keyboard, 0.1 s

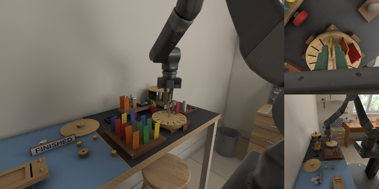R 129 230 673, 0 100 0, 100 0 -4, 13. Base. Camera 1117, 0 28 96, 100 0 0

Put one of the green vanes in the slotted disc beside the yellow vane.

> r8 w1
